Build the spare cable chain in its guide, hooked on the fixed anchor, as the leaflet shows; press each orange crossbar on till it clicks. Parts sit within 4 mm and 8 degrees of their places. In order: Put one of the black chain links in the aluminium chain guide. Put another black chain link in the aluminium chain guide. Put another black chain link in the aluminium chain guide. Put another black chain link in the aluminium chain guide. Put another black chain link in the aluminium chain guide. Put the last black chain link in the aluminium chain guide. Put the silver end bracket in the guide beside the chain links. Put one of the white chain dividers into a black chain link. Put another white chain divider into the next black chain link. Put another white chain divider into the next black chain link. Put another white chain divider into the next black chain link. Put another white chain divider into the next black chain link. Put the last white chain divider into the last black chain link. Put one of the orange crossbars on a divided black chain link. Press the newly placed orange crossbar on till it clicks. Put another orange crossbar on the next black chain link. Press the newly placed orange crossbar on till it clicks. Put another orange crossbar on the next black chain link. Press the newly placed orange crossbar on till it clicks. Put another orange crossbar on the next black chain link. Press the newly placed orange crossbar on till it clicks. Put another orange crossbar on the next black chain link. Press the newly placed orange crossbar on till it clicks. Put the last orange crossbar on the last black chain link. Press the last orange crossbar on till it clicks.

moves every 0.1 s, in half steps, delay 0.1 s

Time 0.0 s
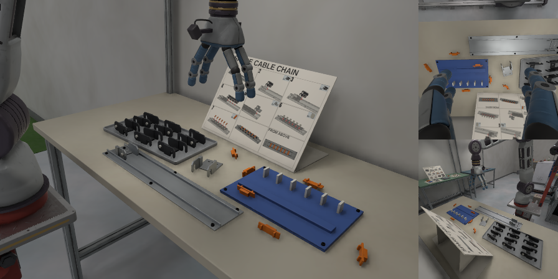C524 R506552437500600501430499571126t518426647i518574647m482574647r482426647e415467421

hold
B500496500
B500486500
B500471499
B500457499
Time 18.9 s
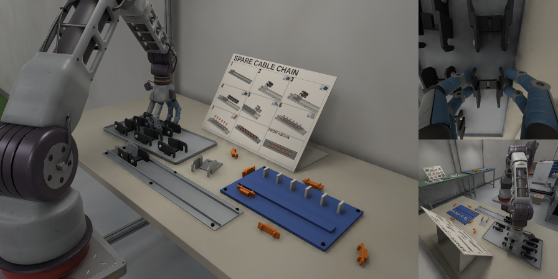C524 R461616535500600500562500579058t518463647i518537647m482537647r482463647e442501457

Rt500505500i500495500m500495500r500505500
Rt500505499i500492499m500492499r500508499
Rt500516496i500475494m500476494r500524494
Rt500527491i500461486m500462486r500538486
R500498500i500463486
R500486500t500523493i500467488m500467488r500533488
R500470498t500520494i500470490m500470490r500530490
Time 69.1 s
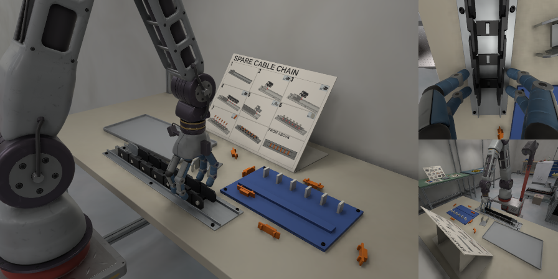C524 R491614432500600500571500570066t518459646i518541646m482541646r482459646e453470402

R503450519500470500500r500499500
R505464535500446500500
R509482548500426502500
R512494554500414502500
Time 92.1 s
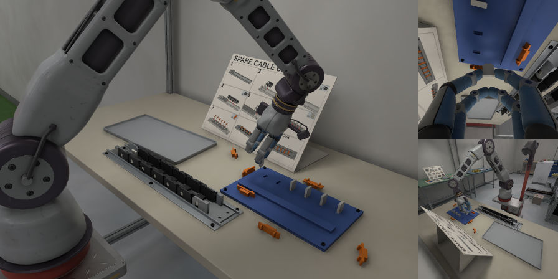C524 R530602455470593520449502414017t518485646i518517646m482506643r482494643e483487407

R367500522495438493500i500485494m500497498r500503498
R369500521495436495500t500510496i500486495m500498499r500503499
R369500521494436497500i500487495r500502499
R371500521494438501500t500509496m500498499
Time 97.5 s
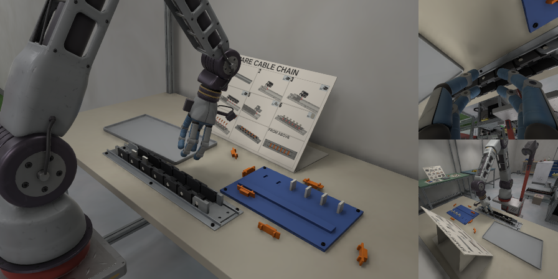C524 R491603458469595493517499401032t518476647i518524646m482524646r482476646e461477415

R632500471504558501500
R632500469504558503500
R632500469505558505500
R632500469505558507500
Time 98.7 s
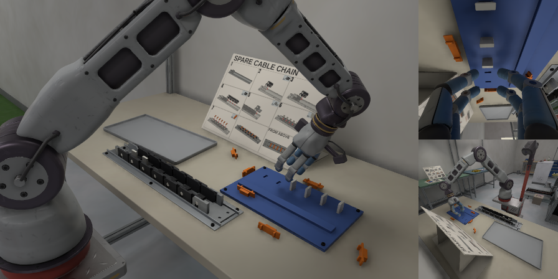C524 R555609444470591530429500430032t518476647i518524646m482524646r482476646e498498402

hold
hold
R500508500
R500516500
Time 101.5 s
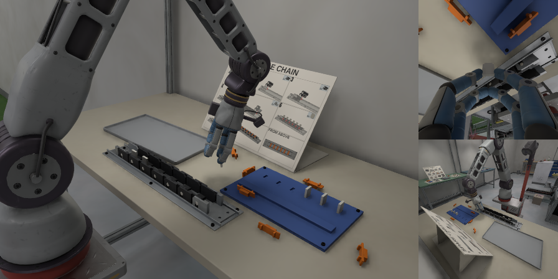C524 R501602451470595497509499400016t519484646i518517646m482506642r482494642e465477411

R378500518495438509500t500513495i501481493
R382502519496440514500
R390504518496444516500i501481493m500493497r500507497
R417514516496458512500i501482493
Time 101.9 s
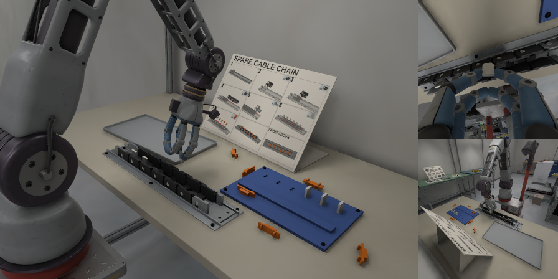C524 R476602455470593479551497414017t519484646i518517646m482506642r482494643e453475416

R442526511497472510500t500512495i501482493m500494497r500506497
R471528506499486506500i501483493
R490524502i501483494m500495498
R500512500t500511496i501484494r500505498
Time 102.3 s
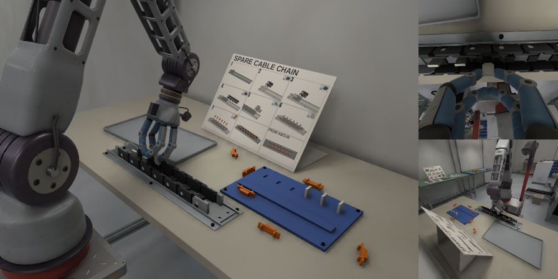C524 R462607457470591470570500429017t519484646i518517646m482506642r482494643e449477423

R502506500i501484494
Ri502483494
Ri502484494m500495498
Ri502485494m500496498
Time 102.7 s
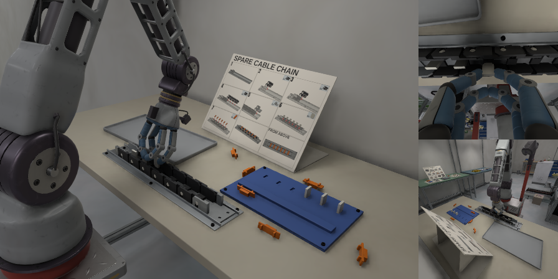C524 R462608457470591471570500428017t519484646i518517646m482506643r482494643e450477424

R500504500t500510496i502485494r500504498
R500508500500500502500i502486494
R500512500i502486494m500497498
R500512500i502486494
R500512500i502485494m500496498
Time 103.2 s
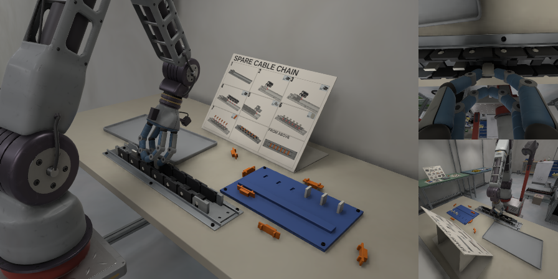C524 R462610457469590470570500428017t519484646i518517646m482506643r482494643e451478425

R500512500502500500500t500512496i502484494m500495498r500505498
R500510500t500512495i502483493m500494497r500506497
R500510500i502483493
R500512500i502483494m500494498
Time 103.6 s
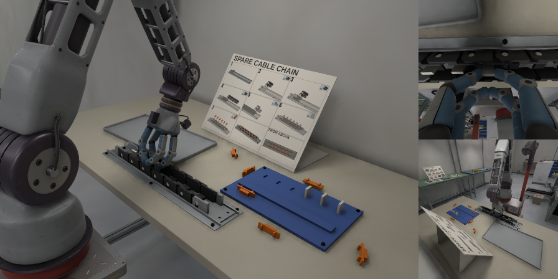C524 R462612457469591471570501428017t519484647i518517646m482506642r482494643e452479426

R500510500i502484494m500495498r500505498
R500506500i502484494
Ri502484494
Rt500511496i503484494
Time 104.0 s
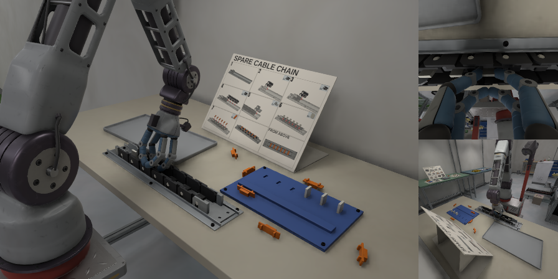C524 R462614457469591471570501428017t518484646i518517646m482506642r482494643e452480427

Ri503484494
Rt500508497i502488496m500496499r500504499
Rt500503499i501496499m500499500r500501500
Rt500499500i500501500m500501500r500499500
hold
Rt500499500i500501500
Rm500501500r500499500
Rt500497500i500503500m500503500r500497500
Rt500494500i500506500m500509502r500490502
Ri500505500m500512503r500488503
Rt500497500i500502500m500511503r500489503
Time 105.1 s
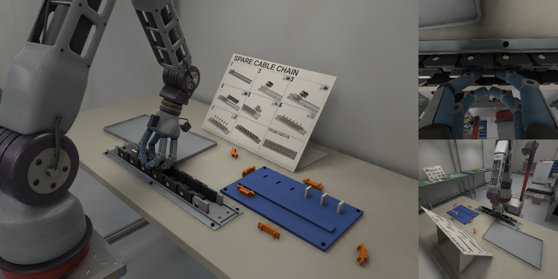C524 R462614457469591471570501428026t518480647i518521647m482510643r482489643e452480427

Rm500508502
Ri500499500r500496501
R500498500
R500486500r500498500
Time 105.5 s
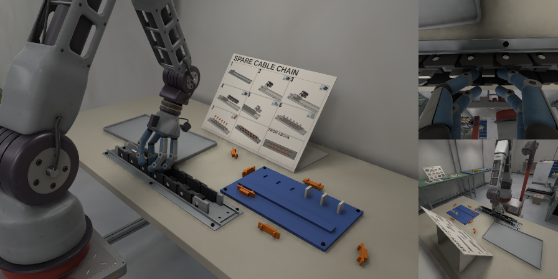C524 R462614457469591471570501428031t518477647i518524647m482521646r482479646e452480427

R502472498
R515456496500506498500m500501500
R531448493501514496500t500499500i500501500m500502500r500499500
R563458485501530492500r500499500
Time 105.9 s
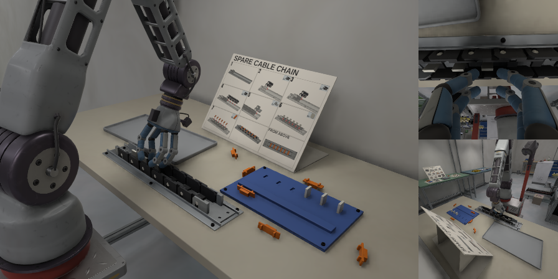C524 R463609456469591472569501427031t518477647i518523647m482522646r482477646e451478423

R592478478501544490500
R613494473504552488500
R620500472504556488500
R626502472503558490500
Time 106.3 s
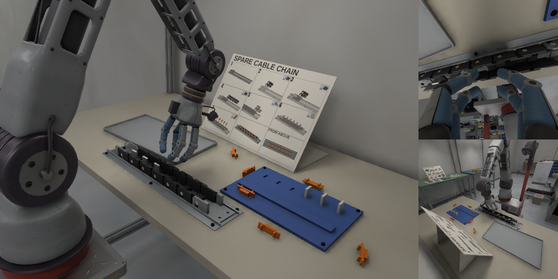C524 R481603453468593482546499411032t518476647i518524647m482524646r482476647e456475415

R626502472503558494500
R628500473503558496500
R628500473505558497500
R629500473504560499500
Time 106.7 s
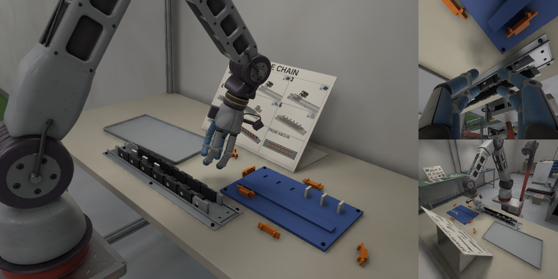C524 R507603447468595498505500400032t518476647i518524647m482524646r482476647e469479409

R629500473504560503500
R631500473503558505500
R632500471505556507500
R628502473505556509500
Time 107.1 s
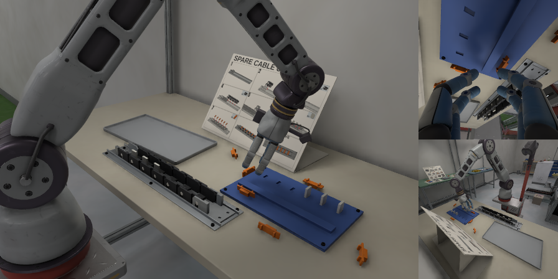C524 R534603442469594514463502407032t518476647i518524647m482524646r482476647e484486404

R619506474504552511500
R592518482503540509500
R561530487501526504500
R527530496502512502500
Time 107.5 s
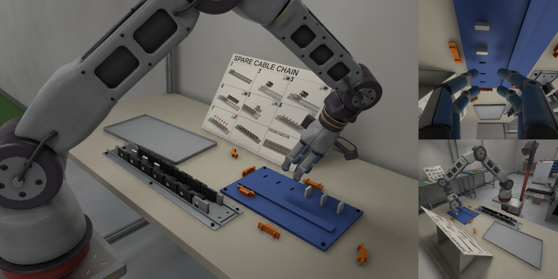C524 R559605437470591528432500426032t518476647i518524647m482524646r482476647e499498398

R509524497
R500514500
hold
R500502500
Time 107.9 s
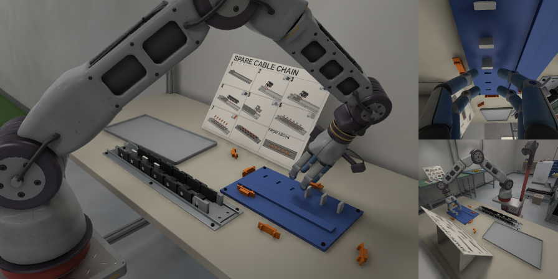C524 R562610436470590530429500430032t518476647i518524647m482524646r482476647e503502398

hold
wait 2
R500506500
R500514502
R500520502
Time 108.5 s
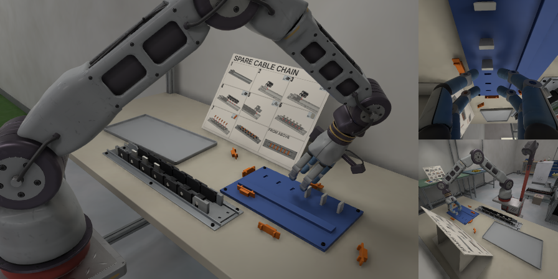C524 R562611436470591530429500430032t518476647i518524647m482524646r482476647e503502398

R500518500t500502500i500498500m500499500r500502500
R500514500t500505500i500495500m500495500r500505500
Rt500505500m500492500
Rt500505500i500495500m500496500r500505500
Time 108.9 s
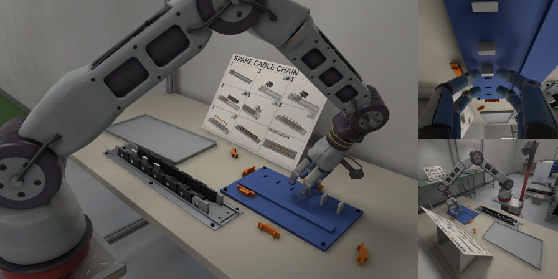C524 R562614437470591530429500430027t518479647i518522647m482522646r482479647e504504398

Rt500505500i500495500m500496500r500505500
Rt500504500i500495500m500496500r500505500
Rt500510496i500485495m500485495r500514495
Rt500519491i500472486m500473487r500526487
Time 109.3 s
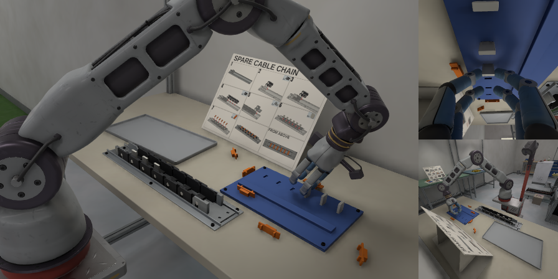C524 R562614437470591530429500430019t518483647i518518647m482516646r482485646e504504399

R500496500t500522489i500469483m500472485r500527485
R500486500t500518492i500474487m500485492r500515492
R498468500i500475489m500487494r500513494
R492452501498496498500t500516493i500477490m500489495r500511495
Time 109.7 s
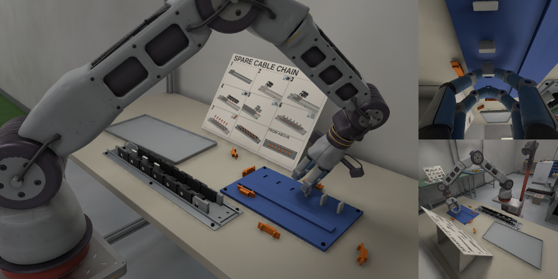C524 R562612437470591530429500430016t518484646i518516646m482505642r482494642e504503398

R467448505497484495500t500515494i500478491m500490496r500510496
R440454509497472491500t500514494i500479491m500491496r500509496
R407474512496456489500t500513495i500480492m500492497r500508497
R384490515496444489500i500482493m500493497r500507497
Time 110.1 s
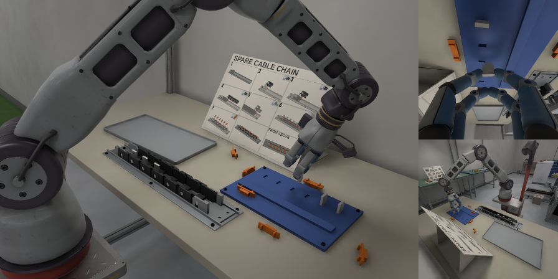C524 R554602438471592525439502421016t518484646i518517646m482505643r482494643e496495399

R372500519495438491500t500512495i500483493m500494497r500506497
R370500517495436493500t500511496i500484494m500495498r500505498
R372500515495436495500i500485494m500496498r500504498
R374500515494436497500t500510497i500485495
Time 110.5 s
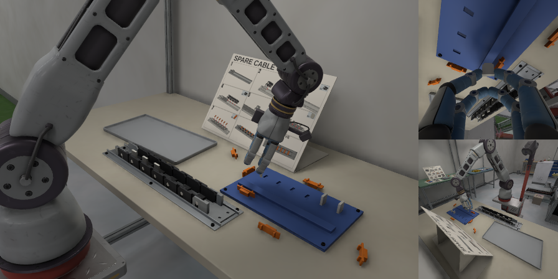C524 R527602441470595508480502402017t518484646i518517646m482506643r482494643e480484404

R374500515494436501500i500486495m500497499r500503499
R376500516493436505500i500487495
R378500516495438507500t500509497i500488496m500499500r500502500
R380500518495438509500t500508497i500489496m500500499r500501500
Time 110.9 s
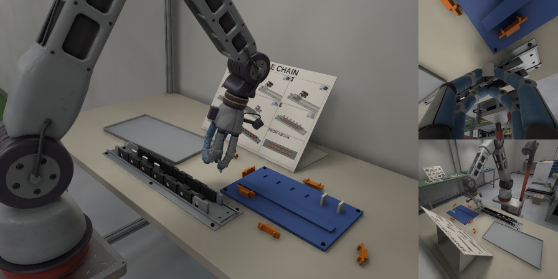C524 R501602443470595490526498403017t518484647i518517647m482506643r482493643e466477408

R384500517494440513500t500506497i500491497m500501500r500499500
R393506514494444515500t500505498i500492498m500502501r500498501
R417516512496458512500i500493498m500503501r500497501
R444526510499472510500t500508498i500490497m500499500r500501500
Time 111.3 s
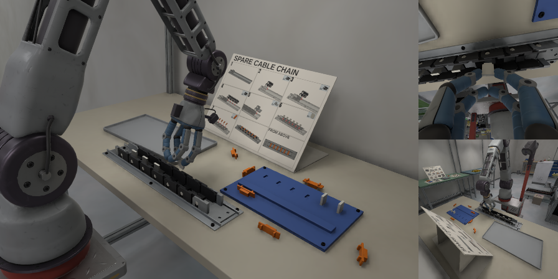C524 R477603446470592473563498423018t518483647i518517647m482508644r482492644e455475414

R473528504499486506500t500509497i500488496m500497499r500503499
R492524501r500504498
R500512500t500507497i500489496m500499499r500501499
Rt500506498i500491497m500501500r500499500
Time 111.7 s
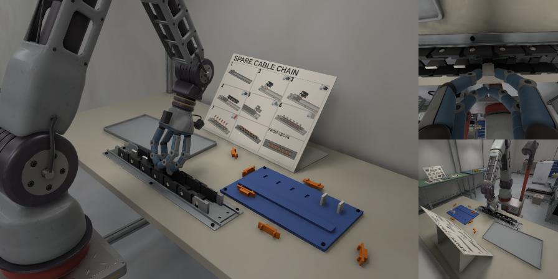C524 R472608447470591470570499429017t518484647i518517647m482507644r482493644e454476419

R500500500t500505498i500492497m500503501r500497501
Rm500502501r500498501
Rt500506498i500491497m500500501r500499500
R500504500t500507497i500490496m500498499r500502499
R500510500t500508497i500489496m500497499r500503499
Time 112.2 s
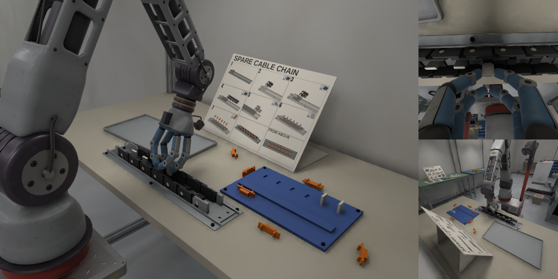C524 R472608447470591470570499429018t518484647i518517647m482509645r482491644e454477419

R500512500500498500500r500502499
R500512500m500498499r500502499
R500510500i500488496
R500510500500500498500
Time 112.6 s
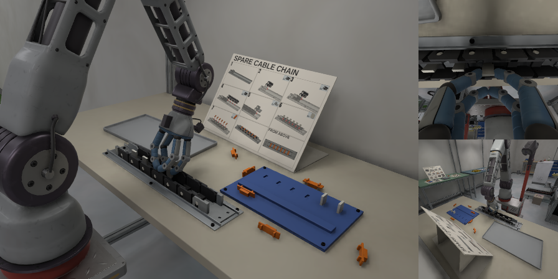C524 R472611447470591470571499429017t518484647i518517647m482507644r482493643e455477420

R500510500
R500512500
R500512500
R500510500
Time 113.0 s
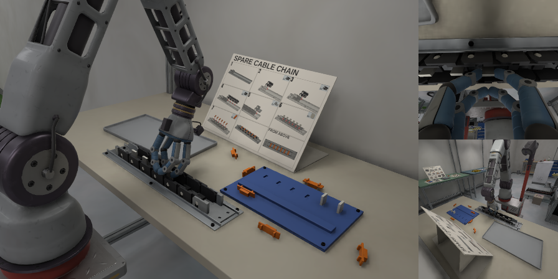C524 R472613447471591470571499429017t518484647i518517647m482507643r482493643e456478422

R500506500
hold
hold
Rt500504499i500494498
Rt501500500i500499500m500499500r500501500
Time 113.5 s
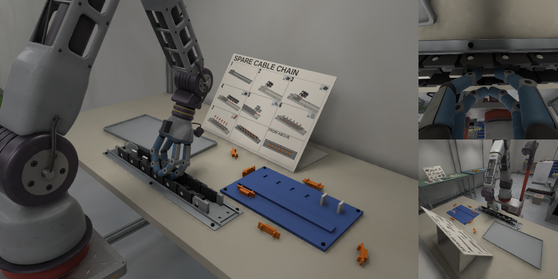C524 R472614447471591470571499429018t518484647i518517647m482507643r482493643e457479422

Rt500499500i500501500m500501500r500499500
hold
Rt500499500i500501500m500502500r500498500
Rt500499500i500501500m500502500r500498500
Rt500495500i500505500m500506501r500494501
Rt500494500i500506500m500511502r500490502
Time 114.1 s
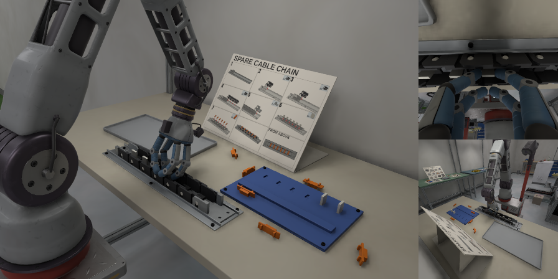C524 R472614447471591470571499429022t518482647i518519647m482509644r482491644e457479422

Rt500496499i500504499m500511502r500489502
Rt500499500i500501500m500509502r500491502
Ri500499500m500506501
Rr500497501
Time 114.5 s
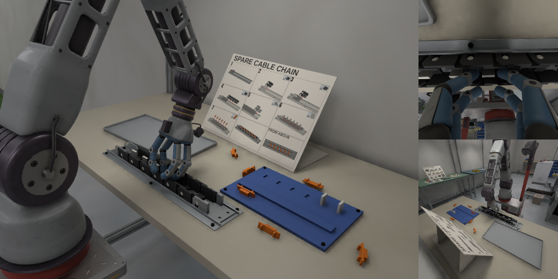C524 R472614447471591470571499429031t518477647i518524647m482520646r482480646e457479422

R500492500
R500480500
R507464497500504500500r500499500
R521450495500510498500
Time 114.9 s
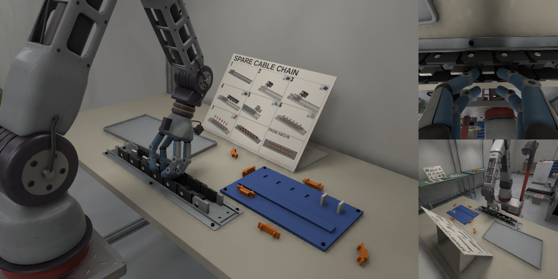C524 R472611447471591470570499429030t518477647i518523647m482523646r482478646e456478421

R546452489503522494500t500499500i500501500m500501500r500498500
R577470483503536490500
R602488479504548488500
R615496477504556488500
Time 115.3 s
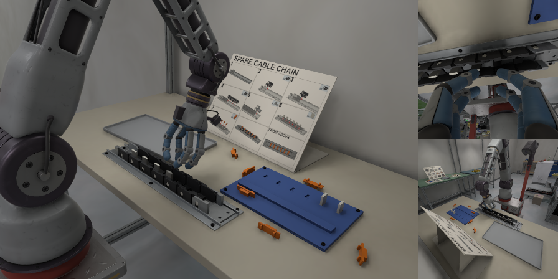C524 R484603444470593478555498417031t518476647i518524647m482523646r482476646e456475413

R621500474505558491500
R623502474505558493500
R625500474505560495500
R625500476505560497500
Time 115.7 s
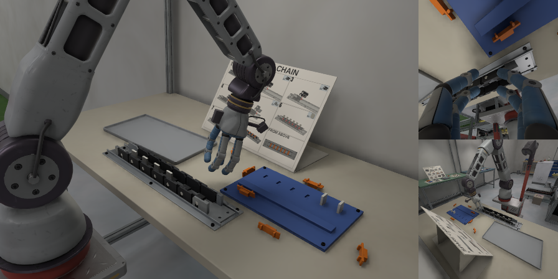C524 R510603440469595494516499401032t518476647i518524647m482523646r482476647e468478408

R627500477504560499500
R627500477504558501500
R629498475506558503500
R629498473505558507500
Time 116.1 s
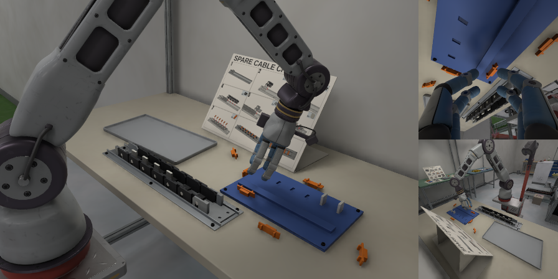C524 R536603435470595510473502404032t518476647i518524647m482523646r482476647e482485402

R628500473505558509500
R623504476504554511500
R604512479504546511500
R573528485503532509500
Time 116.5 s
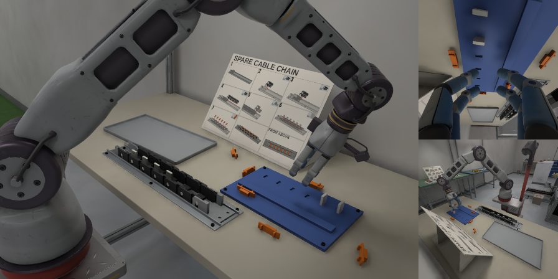C524 R563603430470592525437501422032t518476647i518524647m482523646r482476647e498497396

R540532492501518504500
R516530498
R504518501
hold
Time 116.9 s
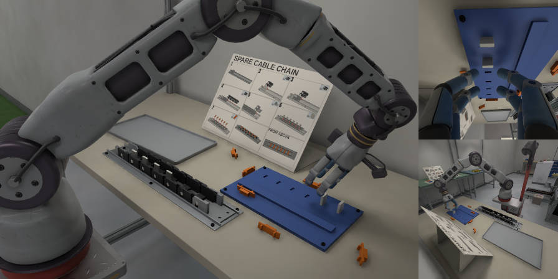C524 R570609429470591530429499430032t518476647i518524647m482523646r482476647e507506394

hold
R500500500
hold
R500504500
R500512500
R500518500
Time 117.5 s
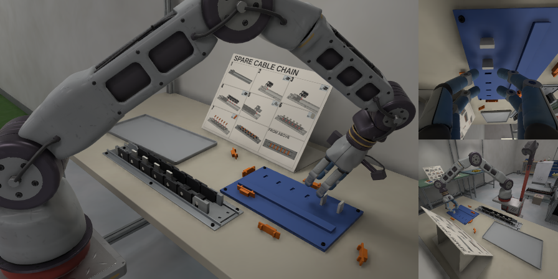C524 R570610429470591530429500430032t518476647i518524647m482523646r482476647e507507394

R500520500502500498500
R500516500t500504500i500496500m500497500r500503500
R500510498t500506500i500495500m500496500r500505500
R500506500i500495500
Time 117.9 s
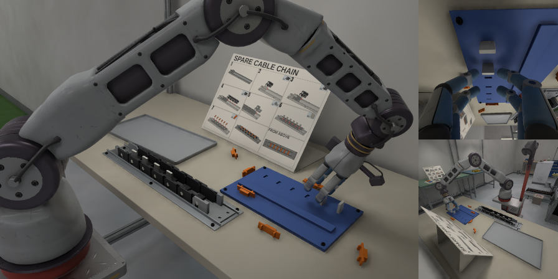C524 R570613429471591531429501430031t518477647i518523647m482523646r482476646e508508394

R500502500t500506500i500495500m500496500r500505500
Ri500495500m500496500r500505500
Rt500501500i500499500m500496500r500505500
Rt500502499i500497499m500499500r500501500
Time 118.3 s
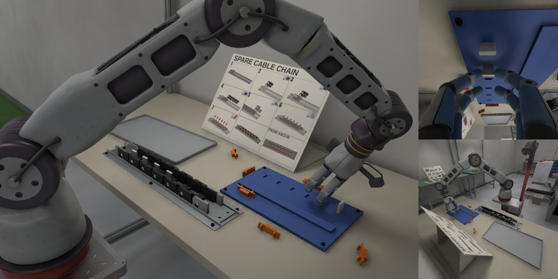C524 R570614429471591531429501430020t518483647i518519647m482518646r482482647e508508394

R500498500t500512495i500484493m500487495r500513494
R500492500t500520491i500473487m500477489r500523488
R498478500t500520491i500472487m500477489r500523489
R496458499i500474489m500487494r500513494
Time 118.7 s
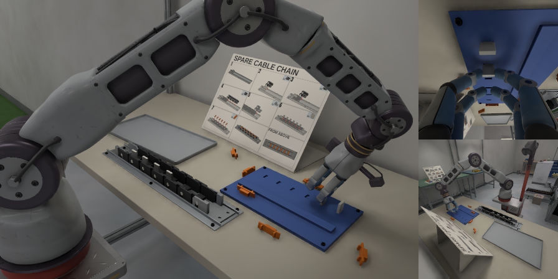C524 R570613429471591531429501430017t518485646i518517646m482507642r482494642e508508394

R482448501498492498500t500516493i500476490m500491496r500509496
R459450506497480495500t500515494i500479491m500493497r500507497
R426464511497464491500t500513495i500480492m500494498r500505498
R397482513496450489500t500512495i500482493m500496498r500504498
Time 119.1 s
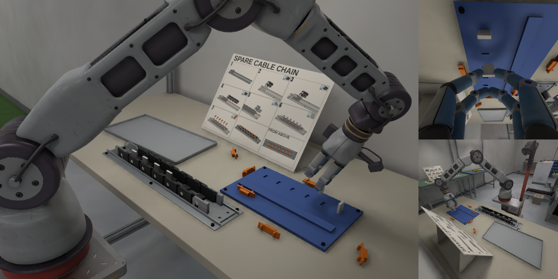C524 R566604429471592528433501425016t518485646i518517646m482506642r482495642e502501395

R379494514494440489500t500512496i500483494m500497499r500503499
R375500513493436491500t500511496i500485495m500498499r500502500
R373500513495436493500r500501500
R375502513494436497500t500509496i500486495m500499500r500501500
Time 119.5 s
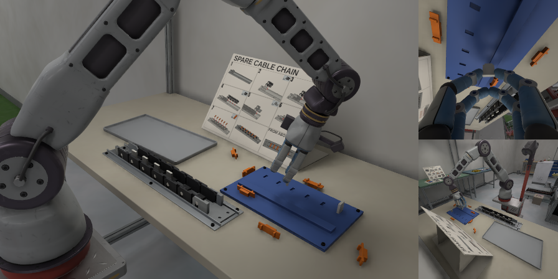C524 R543602431470595513468503405017t518485647i518517647m482507643r482494642e487488399

R377500514494436499500t500508497i500488496m500501500r500499500
R379500512493436503500i500489496r500498500
R379498512493436505500t500507498i500489497m500502501r500498501
R381500512495436509500
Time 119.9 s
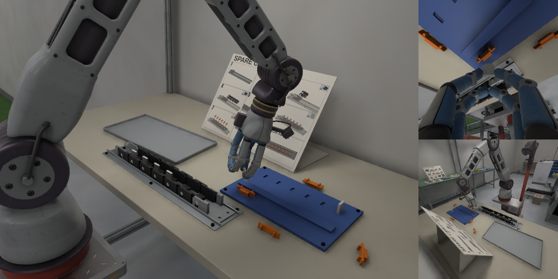C524 R516602434470595495514499401017t518485647i518518647m482508643r482493643e472479404

R383500513494438511500t500509497i500487496m500499500r500501500
R389502513494442513500t500508497i500488496m500499500r500501500
R407510512496450514500t500507497i500490496m500501500r500499500
R434522508496464512500t500506498i500492497m500503501r500497501
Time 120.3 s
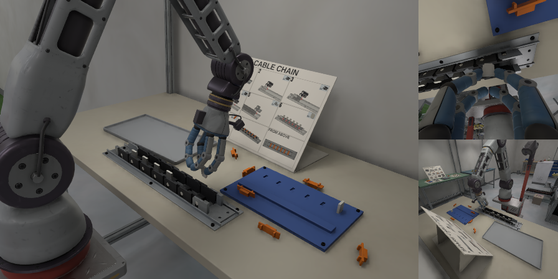C524 R492602436470593477556497417017t518484647i518518647m482509644r482492644e460475409

R461528506497480508500t500505498i500493497m500504501r500496501
R483526504499492504500
R496518501t500507498i500490497m500500499r500501500
Rt500509497i500487496m500496499r500504499
